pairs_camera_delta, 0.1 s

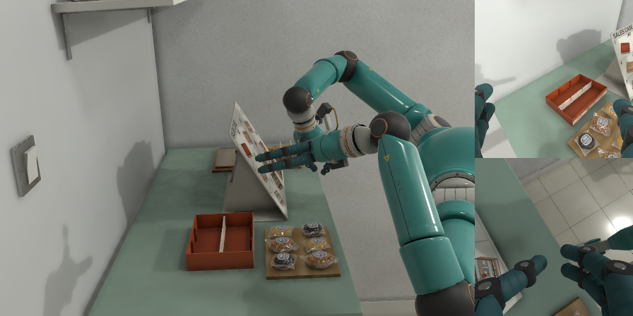R 229 26 1627, 32 75 58, 85 4 -52, 14, tips 0 -16 145, 12 15 147, -12 15 146. L 102 1 1168, -69 20 70, 69 -12 71, 126, tips 0 75 145, 12 -74 147, -12 -74 147. Base. Camera 671, -6 -95 -30

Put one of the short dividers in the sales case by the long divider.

R: position x=+0 y=+0 z=-1 rotation rx=+0.1 ry=+0.0 rz=+0.0 grip=+1 thumb thumb_x=+0 thumb_y=+0 thumb_z=+0 index index_x=+0 index_y=+0 index_z=+0 middle middle_x=+0 middle_y=+0 middle_z=+0 | L: position x=+0 y=+0 z=-1 rotation rx=+0.1 ry=+0.0 rz=+0.1 | base forward=-1 left=-6 turn_left=-2.8
